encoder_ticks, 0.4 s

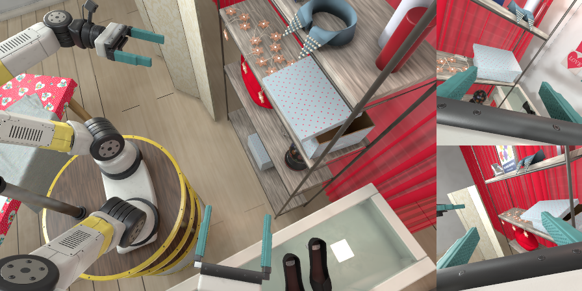R joints -41 -17 -86 104 59 97 75, 408 -317 689, 50 87 -7, 86 -50 -7, 110. L joints 20 -41 -18 133 63 63 101, 370 198 689, 83 -52 -19, -47 -84 27, 110. Camera 378 -402 1240, 9 41 -91, 93 -36 -8
1580,1858,1068,3233,2719,3157,2901,110,2279,1586,1847,3566,2769,2769,3199,110

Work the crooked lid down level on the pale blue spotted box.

1577,1858,1066,3232,2718,3158,2902,110,2217,1746,1887,3553,2820,2685,3054,110
